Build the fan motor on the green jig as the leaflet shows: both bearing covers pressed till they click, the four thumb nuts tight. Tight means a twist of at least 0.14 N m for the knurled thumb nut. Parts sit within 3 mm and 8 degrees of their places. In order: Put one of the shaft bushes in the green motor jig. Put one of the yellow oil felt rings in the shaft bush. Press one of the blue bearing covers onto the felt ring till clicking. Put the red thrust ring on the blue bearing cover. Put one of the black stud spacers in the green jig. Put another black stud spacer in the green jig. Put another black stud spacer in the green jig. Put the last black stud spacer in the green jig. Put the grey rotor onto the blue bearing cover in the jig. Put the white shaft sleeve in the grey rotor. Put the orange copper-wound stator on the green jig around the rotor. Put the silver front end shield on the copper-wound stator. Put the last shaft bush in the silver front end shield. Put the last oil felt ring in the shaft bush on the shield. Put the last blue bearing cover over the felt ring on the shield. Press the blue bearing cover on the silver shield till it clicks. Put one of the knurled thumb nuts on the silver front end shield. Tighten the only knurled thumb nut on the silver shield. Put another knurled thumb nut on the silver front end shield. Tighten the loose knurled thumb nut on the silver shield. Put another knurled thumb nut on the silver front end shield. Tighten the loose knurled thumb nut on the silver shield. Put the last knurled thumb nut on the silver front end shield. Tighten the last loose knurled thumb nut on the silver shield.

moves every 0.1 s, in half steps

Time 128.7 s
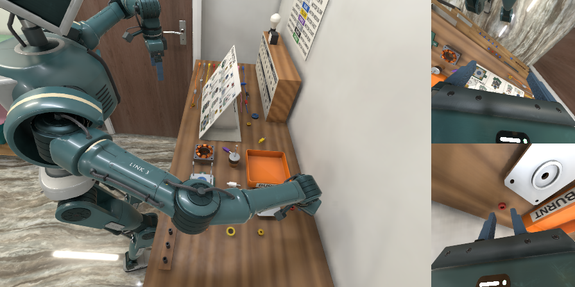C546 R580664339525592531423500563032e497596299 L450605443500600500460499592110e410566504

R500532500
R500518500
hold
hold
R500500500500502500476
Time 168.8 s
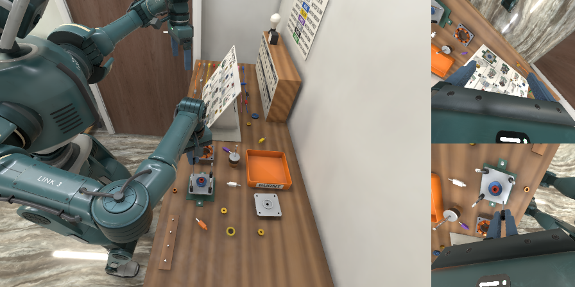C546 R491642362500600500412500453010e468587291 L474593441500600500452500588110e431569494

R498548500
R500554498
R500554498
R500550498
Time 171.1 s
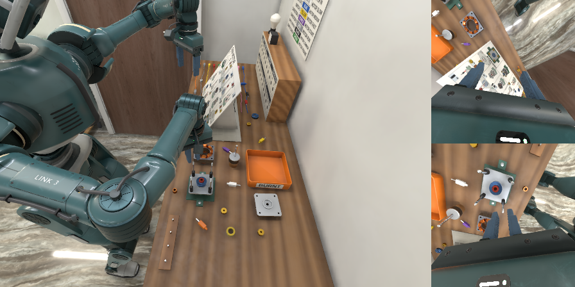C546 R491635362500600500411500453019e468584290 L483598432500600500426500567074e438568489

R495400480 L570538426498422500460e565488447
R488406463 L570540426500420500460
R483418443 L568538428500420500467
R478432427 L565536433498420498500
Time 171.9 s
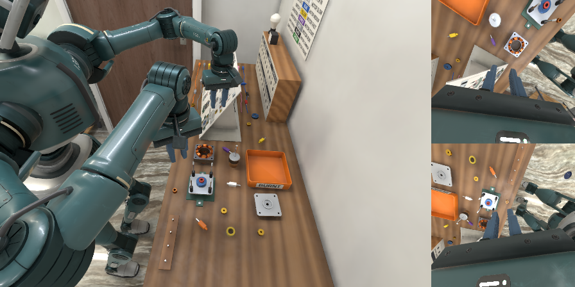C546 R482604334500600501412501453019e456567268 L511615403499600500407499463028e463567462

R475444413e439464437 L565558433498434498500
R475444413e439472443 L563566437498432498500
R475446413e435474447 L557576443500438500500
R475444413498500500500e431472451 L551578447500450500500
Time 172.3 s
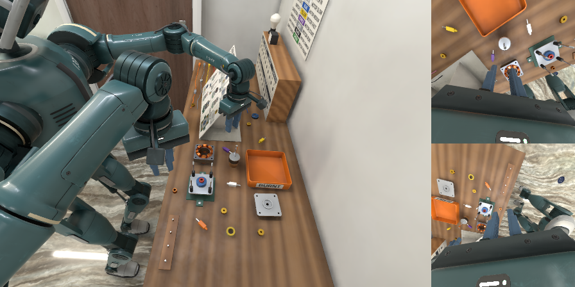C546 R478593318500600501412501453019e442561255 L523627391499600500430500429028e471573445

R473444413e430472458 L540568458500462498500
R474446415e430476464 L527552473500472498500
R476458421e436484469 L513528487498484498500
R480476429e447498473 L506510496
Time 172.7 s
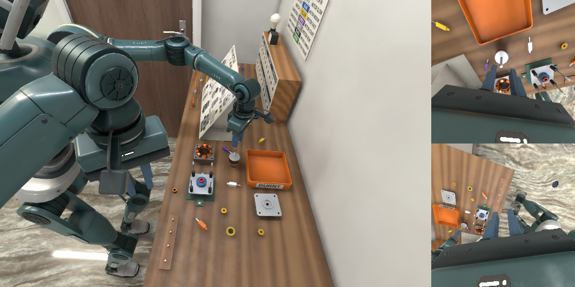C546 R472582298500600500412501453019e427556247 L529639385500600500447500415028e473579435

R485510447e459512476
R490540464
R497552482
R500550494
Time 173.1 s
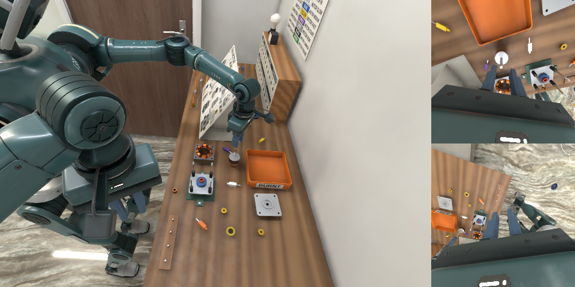C546 R470588291500600500412500453019e420560242 L529639385500600500447500415028e473579435

R500532500
hold
hold
hold
L502518504
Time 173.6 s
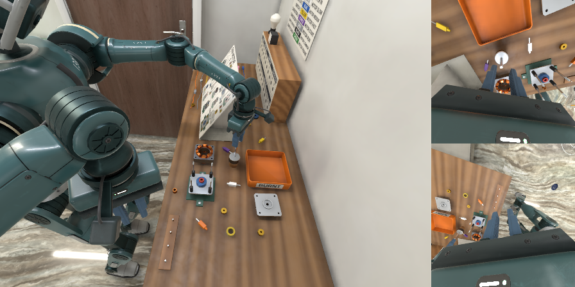C546 R470593291500600500412500453019e420562241 L529639385500600500447500415028e473579435

L502536508
L500544506
L500542502
L500540500
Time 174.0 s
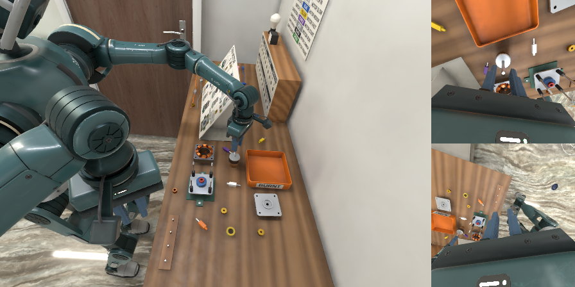C546 R470592291500600500412500453019e420562241 L529647386500600499447500415028e473583435

L500538500
L500522500
L500508500
hold
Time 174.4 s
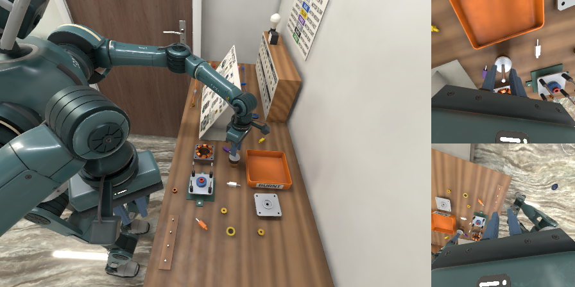C546 R470592291500600500412500453019e420562241 L529652386500600500447500415028e473586435

L500500500500500500472
hold
hold
hold
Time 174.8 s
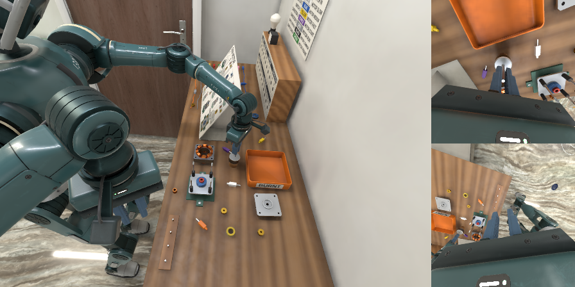C546 R470592291500600500412500453019e420562241 L529652386500600500447500415008e473586435

hold
hold
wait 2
L500472500
L500444500
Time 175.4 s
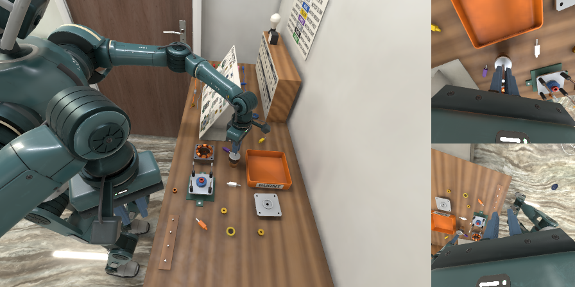C546 R470593291500600500412500453019e420562241 L530648386500600500447500415008e473585435

L496414496500500500500
L489400491500498500500
L479400479500482500500
L466412468500462500500
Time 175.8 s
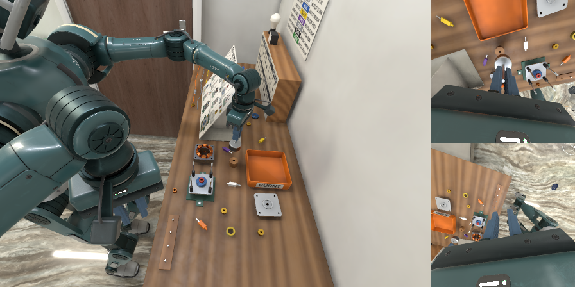C546 R470592291500600500412500453019e420562241 L526629383500600500455500411008e473576436

L456424456500442502500e495448488
L447430447500430502500e495452482
L443434443500426502500
L441438443500426500500
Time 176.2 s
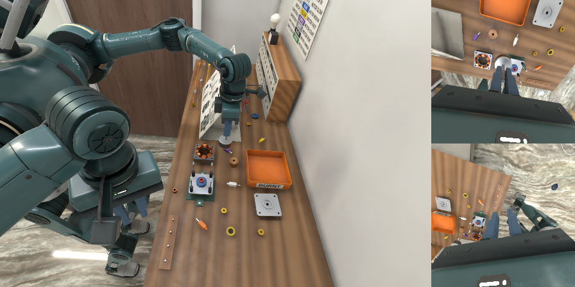C546 R470592291500600500412500453019e420562241 L515614371500600500504500400008e472566433

L441448443500424500500
L439462441500426502500
L441484441500430502500
L445504445500436500500
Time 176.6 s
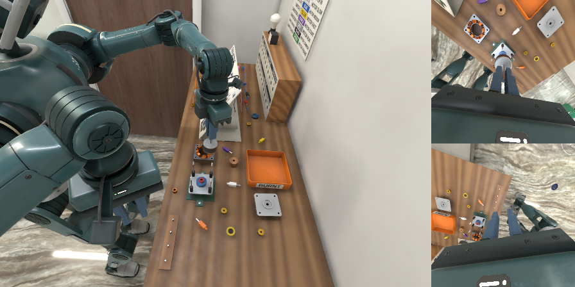C546 R470592291500600500412500453019e420562241 L504608360500600500549500413008e471559427

L458534460500454500500
L475558475498472500500
L491582490
L498592498500496502500
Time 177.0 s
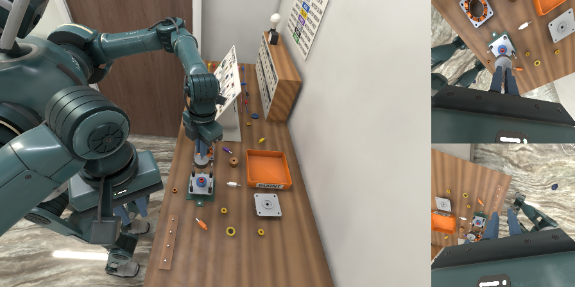C546 R470592291500600500412500453019e420562241 L498622354500600500568500427008e472563425

L500582500
L498560500
L500530500
hold
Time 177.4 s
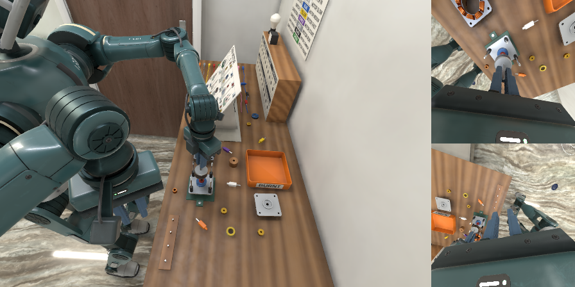C546 R470592291500600500412500453019e420562241 L498633354500600500568500427008e473570424

L500498500
hold
L500498502
L502498506
L505498512
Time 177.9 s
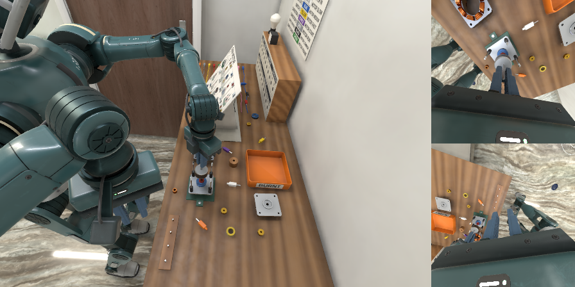C546 R470592291500600500412500453019e420562241 L498634355500600500568500427008e473570425

hold
hold
hold
L500512498
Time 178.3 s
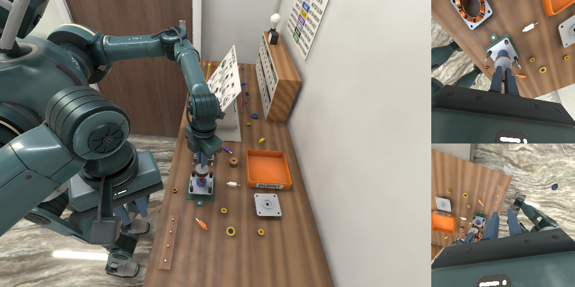C546 R470592291500600500412500453019e420562241 L499634356500600500568500427008e473570426

L500524500
L498526500
L500518500
L500520500
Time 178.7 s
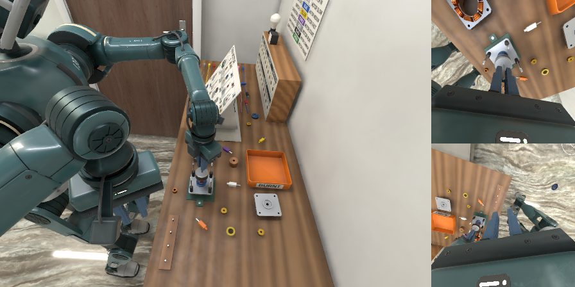C546 R470592291500600500412500453019e420562241 L499639356500600500568500427008e473573425

L500526500
L500524498
L500514498
L500506500
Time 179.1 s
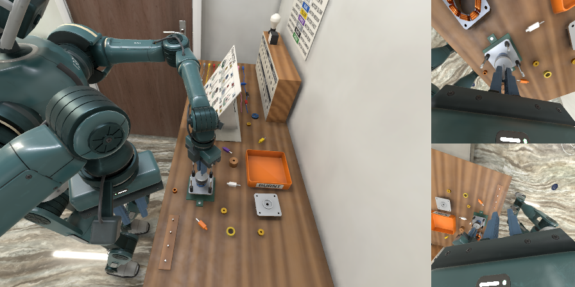C546 R470592291500600500412500453019e420562241 L499644355500600500568500427008e474575425

hold
hold
L500502500500500500514
L500502500500500500508
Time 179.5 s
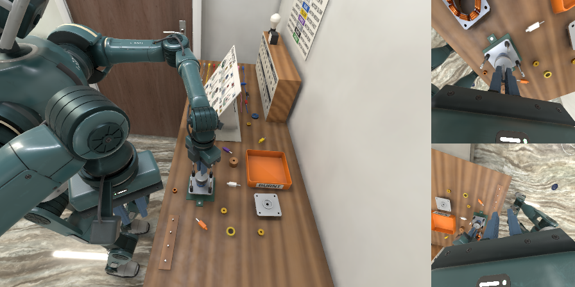C546 R470592291500600500412500453019e420562241 L499644355500600500568500427014e474575425

hold
hold
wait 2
L498472500
L498440500
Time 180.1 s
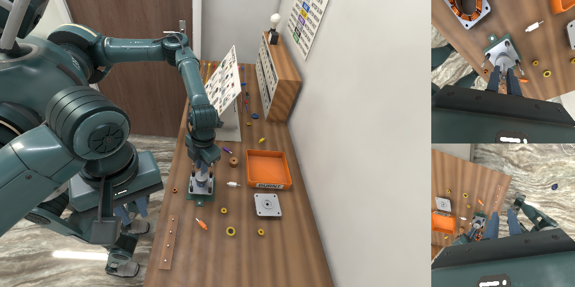C546 R470593291500600500412500453019e420562241 L499640356500600500568500427016e474574425

L500420502
L498422508500500500514
L500442530
L499470556
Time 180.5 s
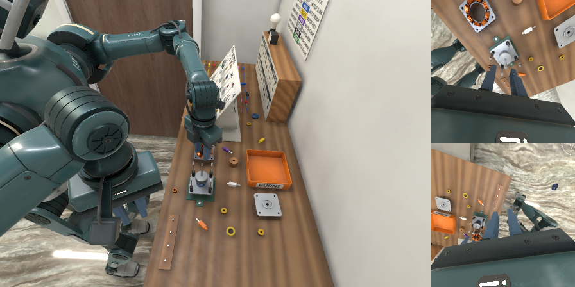C546 R470593291500600500412500453019e420562241 L498626360500600500568500427030e472567429

L498492584502500498500
L495506602e483490593
L496512612504500498500
L496512614504500498500
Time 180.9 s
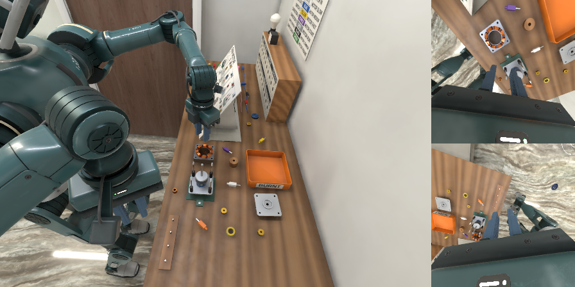C546 R470592291500600500412500453019e420562241 L497627382502600502568500427030e469565447

L496512614504500496500
L496514614
L496514612504500498500
L496512612504500498500
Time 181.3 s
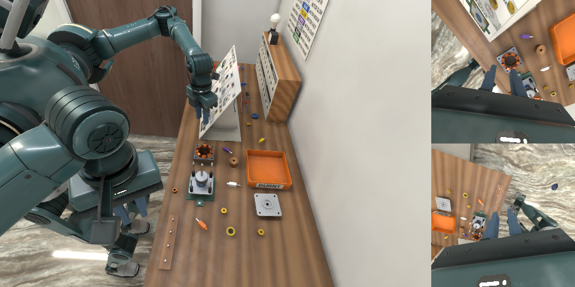C546 R470592291500600500412500453019e420562241 L496630406505600504568499427030e460567468

L496512614504500498500
L496512614504500498500e438508571
L496512614504500498500
L498512612504500496500
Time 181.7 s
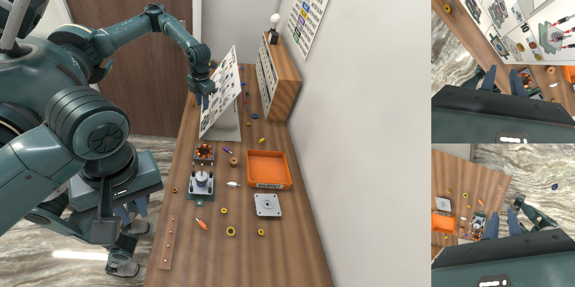C546 R470592291500600500412500453019e420562241 L495632431507600506568500427030e446569484

L496514612
L496514614504500498500
L498512614504500498500
L496512614504500498500
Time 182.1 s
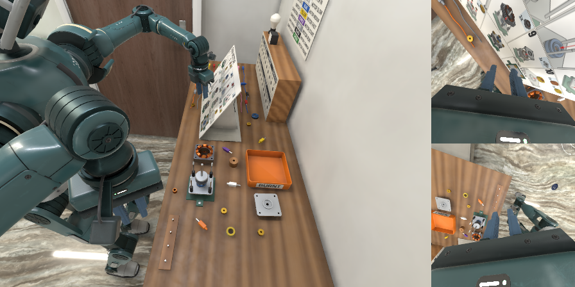C546 R470592291500600500412500453019e420562241 L494635452508599507568500427030e431575494

L496512614504500496500
L496512614504500496500
L498512612504500496500
L498512612504500496500
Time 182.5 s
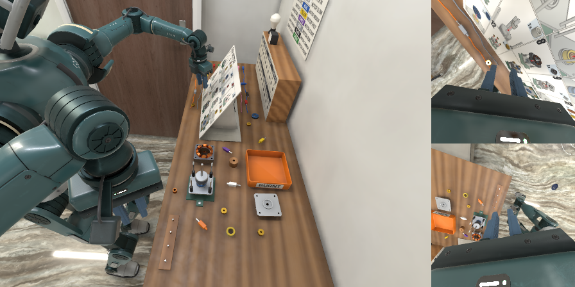C546 R470592291500600500412500453019e420562241 L493638479511599509568499426030e418579500

L496512614504498498500
L496512614506498498500
L496514612504500496500
L496516612504500496500
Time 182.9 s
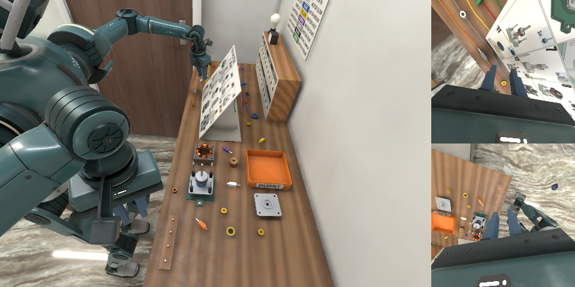C546 R470592291500600500412500453019e420562241 L492641504513598512568500427030e411581502

L496516614
L496520612504500498500
L498530608504500496500
Re500500500 L497542602e520496497
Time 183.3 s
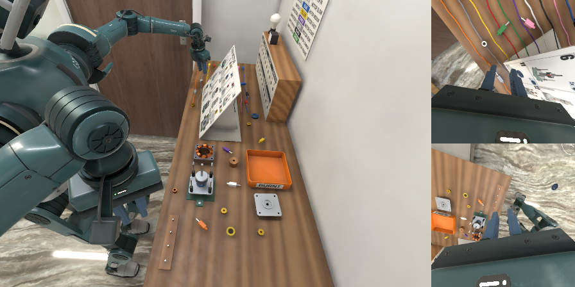C546 R470592291500600500412500453019e420562241 L491645525515598513568500427030e410582502

L497556596504500498500
L500564586
L497564566504500498500
L500550544
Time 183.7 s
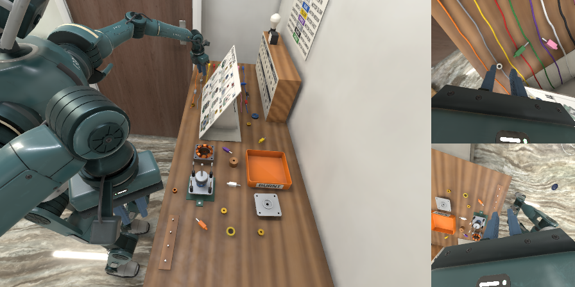C546 R470592291500600500412500453019e420562241 L490658543516598515568500427030e418583500

L501528520
L502510506
hold
hold
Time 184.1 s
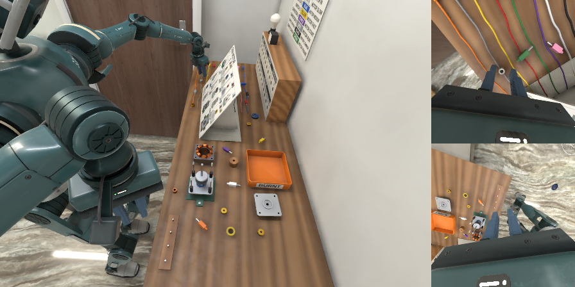C546 R470592291500600500412500453019e420562241 L490661546516597515568500427030e421584499

L496518494
L491536490
L492542492
L496536496
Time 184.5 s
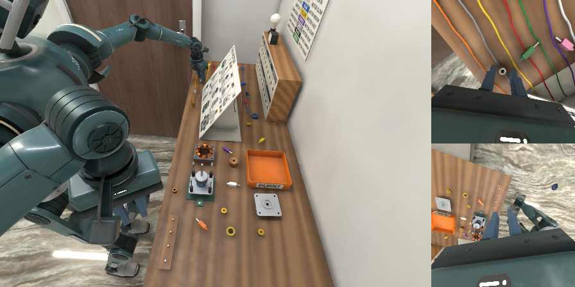C546 R470592291500600500412500453019e420562241 L489668544516597515568500427030e421586499

L500522498
L500508500
hold
hold
L500500500500500500477
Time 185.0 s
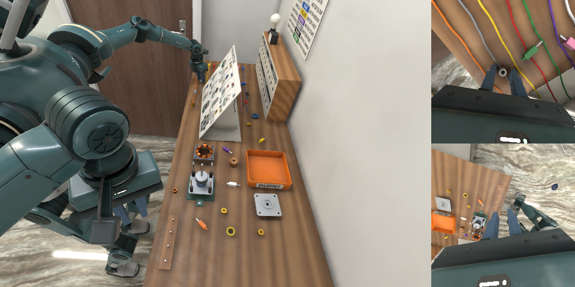C546 R470592291500600500412500453019e420562241 L489670544516597515568500427030e422587499

hold
hold
hold
hold
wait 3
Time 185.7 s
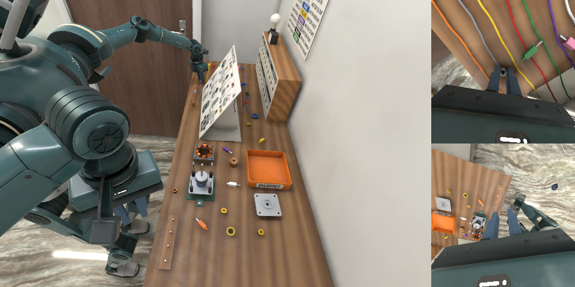C546 R470592291500600500412500453019e420562241 L489670544516597515568500427015e422587499

L502476492
L501454480
L502442454500506500500
L502442430500512500500
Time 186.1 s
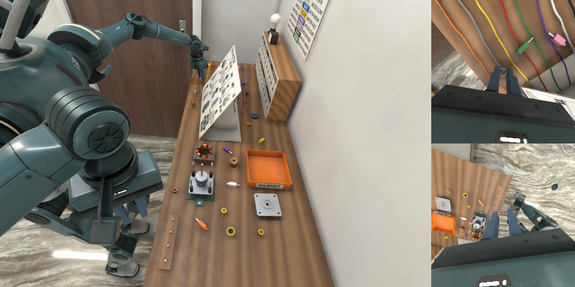C546 R470592291500600500412500453019e420562241 L489662539517597515567500426015e416584501

L505446412498512500500
L505452404498510500500
L505462404498514500500
L505474406500520502500
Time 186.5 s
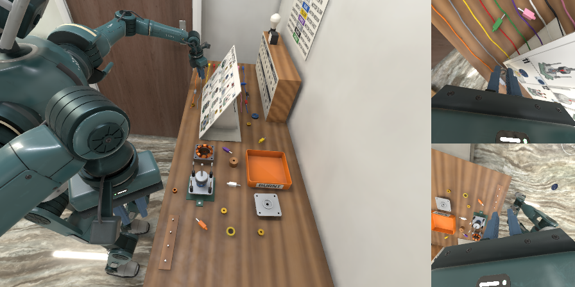C546 R470592291500600500412500453019e420562241 L490652520519597514560500420015e407583502

L505482402500522502500
L504484394498520500500
L504484390498518500500
L506484390498516500500
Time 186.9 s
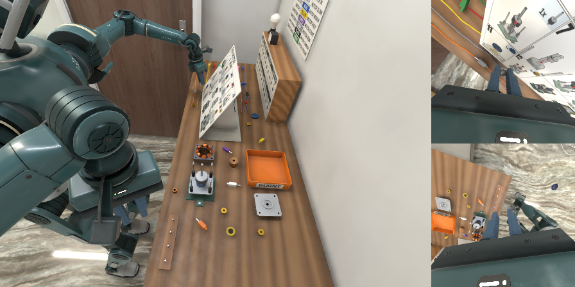C546 R470592291500600500412500453019e420562241 L491648501520597511548500412015e407583502

L506484390500518500500
Re500502500 L504484390500518500500e534486494
L504484390498518502500
L506480390498518500500
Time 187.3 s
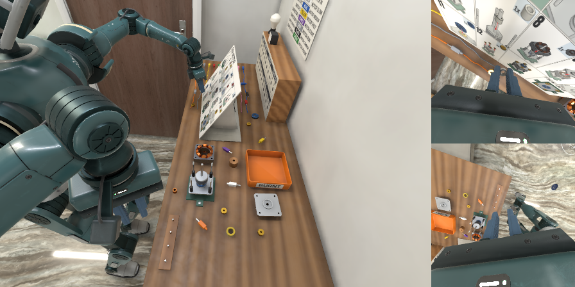C546 R470592291500600500412500453019e420562241 L493645477521597509537500407015e414580501

L504484390498518502500
L504484392500518500500
L504484390500516500500
L506484390500516500500
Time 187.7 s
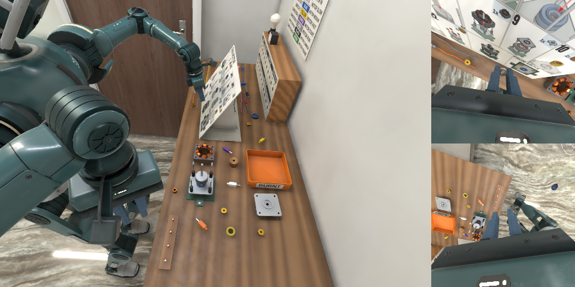C546 R470592291500600500412500453019e420562241 L494641451522597506523500403015e426577497

L506484390498518500500e570476462
L504482390498518500500e572470454
L504482392500518500500
L504484392500518500500
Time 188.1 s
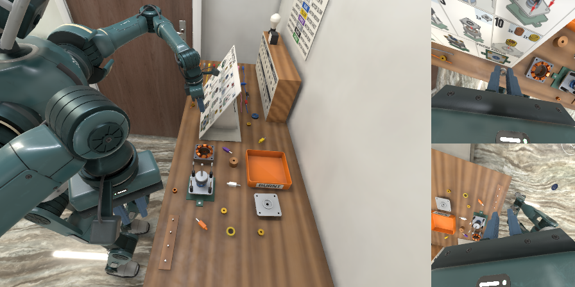C546 R470592291500600500412500453019e420562241 L495637427522597503510501400015e442572487

L506484390498518500500
L504482390498518500500
L504482390498518500500
L504482390500518500500e558480419
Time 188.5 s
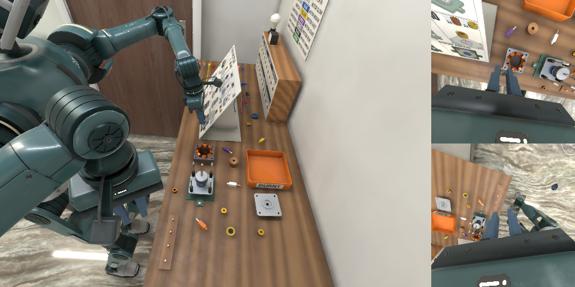C546 R470592291500600500412500453019e420562241 L497633404522597499497500400015e456569473

L504484392500518500500e552480415
L504482392500518500500
L504482390498516500500
L504482392498516500500
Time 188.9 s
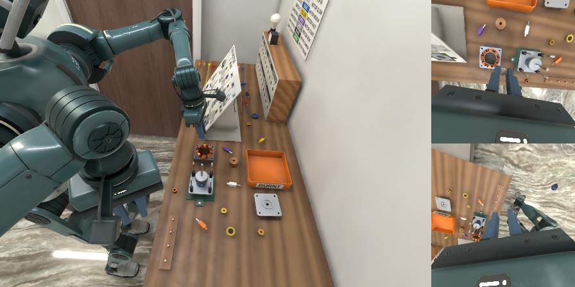C546 R470592291500600500412500453019e420562241 L498630380522598497484500401015e467566454

L505484398498518498500
L505488406500518498500
L504494422500514500500
L503502440500508500500
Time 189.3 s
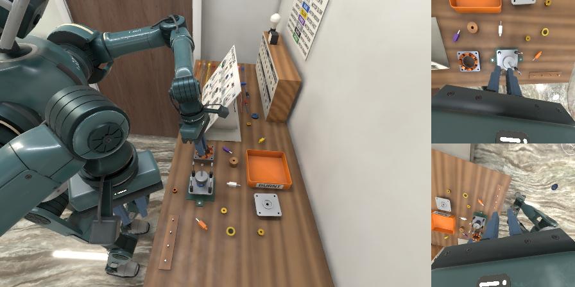C546 R470592291500600500412500453019e420562241 L499627362521598494473500404015e471566436

L500504466
hold
hold
hold
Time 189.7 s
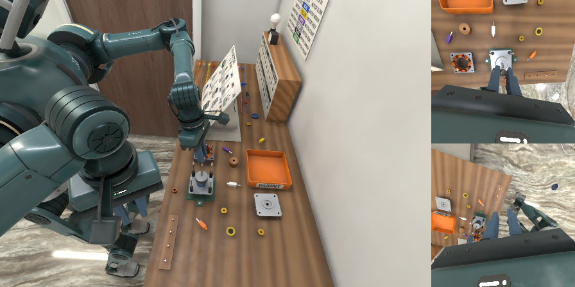C546 R470592291500600500412500453019e420562241 L499627356522597494471500404015e472566432

hold
hold
L502514500
L504528500
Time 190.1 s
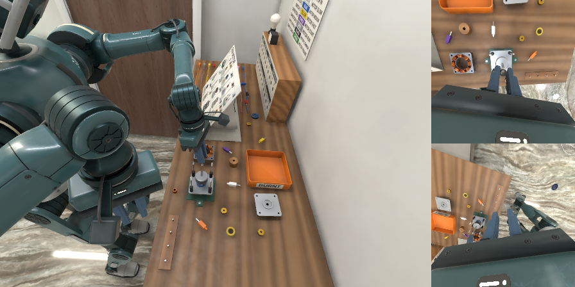C546 R470592291500600500412500453019e420562241 L499628356521597494471500404015e472567432

L504532500
L502526500
L500522500
L498524500
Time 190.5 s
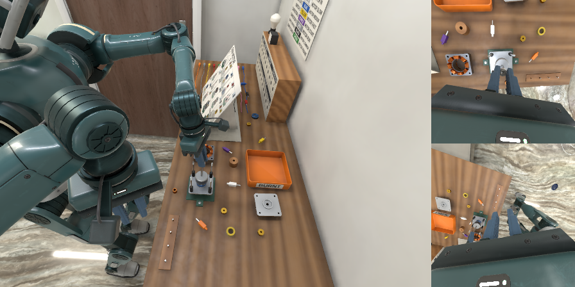C546 R470592291500600500412500453019e420562241 L500633355522597493471500404015e473569432

L498544502e502514498
L500568502
L502576500500502502500
L500556500
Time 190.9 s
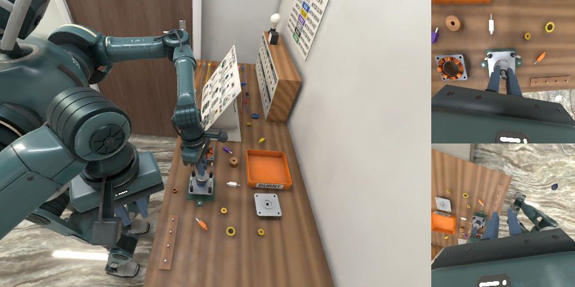C546 R470593291500600500412500453019e420562241 L500646356521597493470500404015e473574431

L498534500
L500520500
hold
L500504500
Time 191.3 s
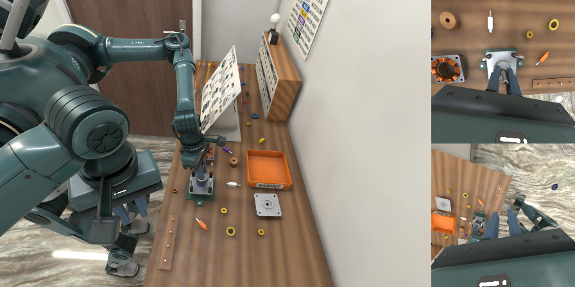C546 R470592291500600500412500453019e420562241 L499649355522597493470500405015e474577431

hold
hold
L500504500500500500514
L500504502500500500509
hold
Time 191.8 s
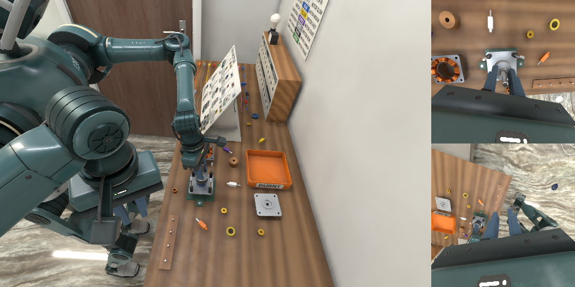C546 R470592291500600500412500453019e420562241 L499649356522597493470500404024e474577431

hold
hold
hold
L500474498
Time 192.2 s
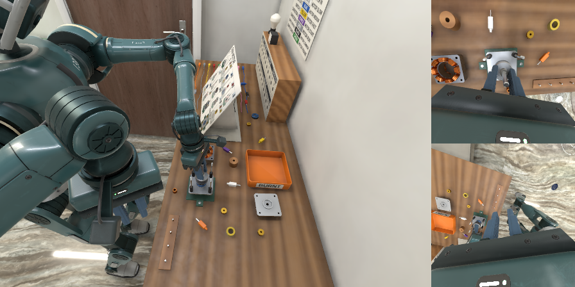C546 R470592291500600500412500453019e420562241 L499649356522597493470500404024e474577431

L500444498
L500416500
R500502504500500500540 L500402502
R507510522500496500540 L498396508
